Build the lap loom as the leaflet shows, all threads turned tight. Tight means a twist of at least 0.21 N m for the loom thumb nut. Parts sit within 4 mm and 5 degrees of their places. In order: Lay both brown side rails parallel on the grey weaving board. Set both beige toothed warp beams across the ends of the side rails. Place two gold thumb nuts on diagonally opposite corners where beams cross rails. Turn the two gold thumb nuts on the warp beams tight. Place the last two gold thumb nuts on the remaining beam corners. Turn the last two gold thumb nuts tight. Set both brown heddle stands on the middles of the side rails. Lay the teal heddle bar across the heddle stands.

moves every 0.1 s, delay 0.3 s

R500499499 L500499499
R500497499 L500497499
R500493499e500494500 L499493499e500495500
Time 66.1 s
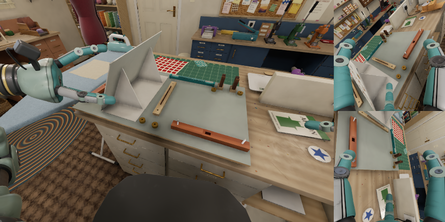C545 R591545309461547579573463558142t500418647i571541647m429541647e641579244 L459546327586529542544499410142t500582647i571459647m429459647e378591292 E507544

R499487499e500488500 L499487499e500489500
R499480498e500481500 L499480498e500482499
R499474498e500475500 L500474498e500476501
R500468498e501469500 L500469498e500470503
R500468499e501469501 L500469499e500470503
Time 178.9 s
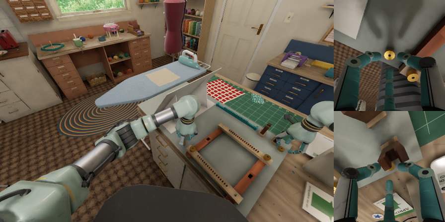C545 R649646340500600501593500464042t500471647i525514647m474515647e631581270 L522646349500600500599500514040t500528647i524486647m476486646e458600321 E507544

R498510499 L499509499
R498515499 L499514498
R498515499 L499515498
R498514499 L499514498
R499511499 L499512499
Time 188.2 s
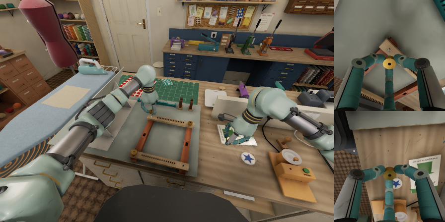C545 R564625333486599501569509572023t500481646i517510646m483510647e621582286 L476636390500600500547500588023t500519646i516490646m483490645e439583329 E507544

R439507477500489496500e456505534 L499498498500437499500
R441509475501490495500e453505532 L499497498501436500500
R444511472501490494500e450504530 L499497498501436500500
R451513473502492494500e453507524 L500497498500436500500
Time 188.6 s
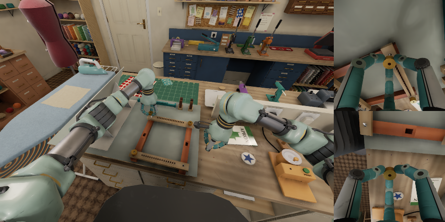C545 R541627327490599498558507581023t500481646i517510646m483510647e607584299 L476639391500600500497500600023t500519646i516490646m483490645e440583329 E507544

R462516476502493495500 L500498498500436499500
R476518484 L500498498500435499500
R489518492501495499500 L501498497500435500500
R498512497500477500500e494520493 L501497498500435500500
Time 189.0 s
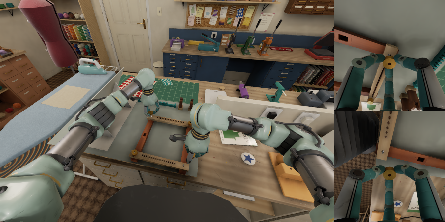C545 R523632318498600499549502587023t500481646i517510646m483510647e590586308 L476638391500600500427500568023t500519646i516490646m483490645e439583329 E507544

R501505499500455500500e496520492 L501498497500436500500
R501500499500439500500e495520492 L500498498500436499500
R500499499501434500500 L500498498500436499500
R500499498501434500500e494518492 L499498498500435500500
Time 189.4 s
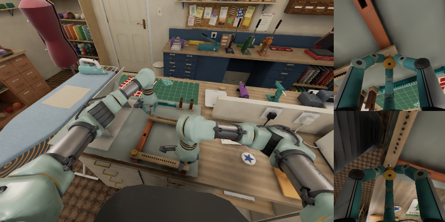C545 R518638315500600500533500594023t500481646i517510646m483510647e587592307 L476638391500600500400500496023t500519646i516490646m483490645e439582330 E507544

R500498498501434500500 L499498498500435500500
R500498499500434499500e498505498 L500498498500435500500
R500498499500433499500e499499501 L500498498500435499500
R500499500500433499500 L500498498500436499500
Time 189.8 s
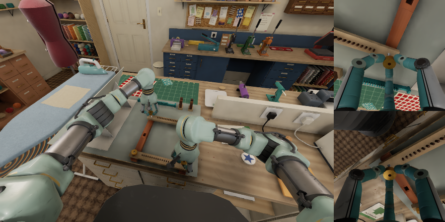C545 R518638315500600500456500590023t500481646i517510646m483510647e585598304 L476638391500600500433500426023t500519646i516490646m483490645e439581330 E507544

R500499499500433500500e500502499 L500498498500436500500
R500499499500433500500i490494495m513495494e501501499 L500497498500436500500
R500498498500433500500e501499500 L500497497500435500500
R501498499500433500500e500500500 L500498497500435500500
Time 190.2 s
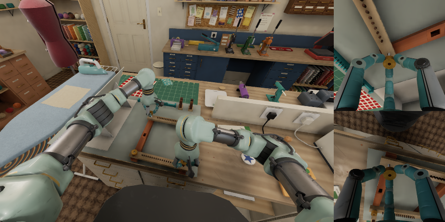C545 R518638315500600500404500529023t500481646i517510646m483510647e584598304 L476639391500600500506500400023t500519646i516490646m483490645e438580330 E507544

R500499498500433500500e501500500 L500498497500435499500
R500499499500433500500 L500498498500436500500
R500498499501433500500e500502499 L500498498500439500500
R500498499500434500500e500502499 L501500498500458500500
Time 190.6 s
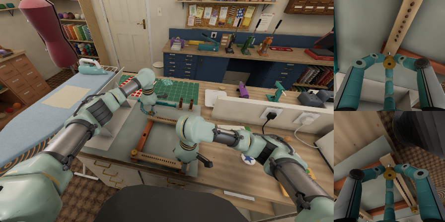C545 R518638315500600500414500449023t500481646i518510646m483510646e585598305 L476638391500600500575500434023t500519646i516490646m483490645e438579330 E507544

R500498499500434500500e501499501 L500502498501479500500
R500499499500433500500 L500503498501494500500
R500499498500433500500e500502499 L500502498
R500499498500433500500i489495495m511494494e501501499 L500501498t500491496m508507496
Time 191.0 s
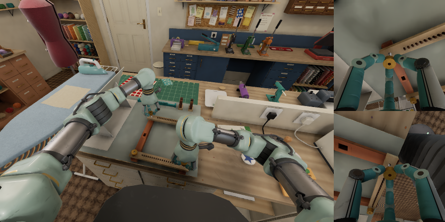C545 R518638315500600500478500402023t500481646i518510646m483511646e585598305 L476639391500600500600500493023t500519646i516490646m483490645e437579331 E507544

R500498498501433500500e501498500
R500498499501433500500e500501499
R500498499500433500500e500502499
R500499499500433500500e500503499
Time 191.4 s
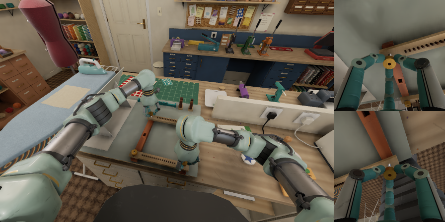C545 R518638315500600500556500417023t500481646i518510646m483510646e585598305 L476640391500600500600500496023t500519646i516490646m483490645e437579330 E507544

R500499499500433500500e500503499
R500499499500433500500
R501498499500437500500
R500500498500456500500
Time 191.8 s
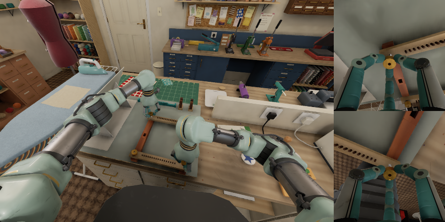C545 R518638315500600500599500485023t500481646i517510646m483510646e585598305 L476640391500600500600500496023t500519646i516490646m482490646e437579330 E507544

R500503498500478500500
R500503498
R500503499
hold
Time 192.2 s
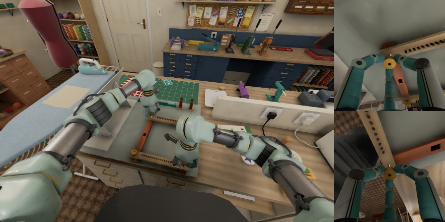C545 R518638315500600500586500551023t500481646i517510646m483510646e584601303 L476640391500600500600500496023t500519646i516490646m482490646e437579330 E507544

hold
hold
Lm509506496
hold
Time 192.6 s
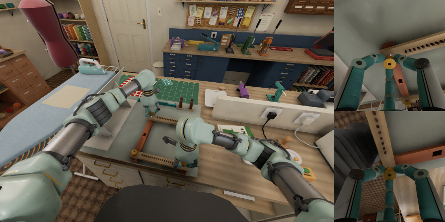C545 R518640315500600500585500552023t500481646i517510646m483510646e584602302 L476640391500600500600500496023t500519646i516490646m482490646e437579330 E507544

R501499499 L501497497
R502499499 L502497497
hold
hold
hold
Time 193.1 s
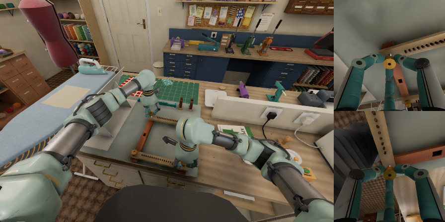C545 R519640315500600500585500552023t500481646i517510646m483510646e584602302 L476640390500600500600500496023t500519646i516490646m482490646e437579330 E507544

R500500498 L500500498499500500500
R499502499 L500501498
R499503499 L501503498
R499504499 L500503498
R500505498e497511493 L500505498
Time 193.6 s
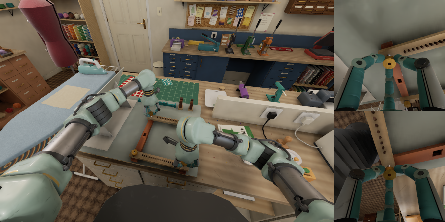C545 R519640315500600500585500552023t500481646i517510646m483510646e584603302 L476640390500600500600500496023t500519646i516490646m482490646e438579331 E507544

R500506498 L499505498
R500505499 L500505498
R500504499 L500503498
hold
